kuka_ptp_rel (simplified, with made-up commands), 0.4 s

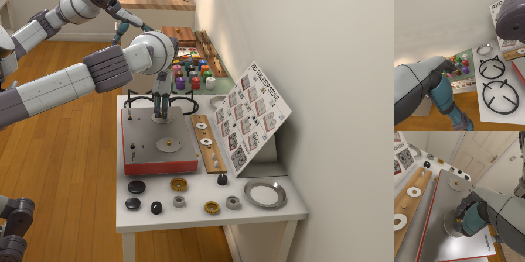R joints 148 -2 -112 70 -65 115 -5, 742 108 91, 0 1 -100, -34 -94 0, 16, tips 22 40 152, 33 77 155, 9 76 154. L joints 129 76 -59 120 73 -100 57, 642 416 244, 1 0 -100, -94 -34 -1, 119, tips 22 29 142, 30 -145 144, 6 -145 145. Torso joints 268. Base. Camera 576 -1195 843, 19 82 -53, 98 -18 8

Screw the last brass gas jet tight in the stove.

R: PTP_REL {A1 3.17, A2 7.86, A3 2.35, A4 20.77, A5 -24.22, A6 -14.32, A7 -36.89}
R: GRIP(19.4)
R: SET_thumb({thumb_x 0.5, thumb_y -0.9, thumb_z 0.8})
R: SET_middle({middle_x 0.0, middle_y 2.3, middle_z 0.9})
L: PTP_REL {A1 -0.06, A2 0.08, A3 -0.01, A4 0.06, A5 0.00, A6 0.08, A7 0.01}
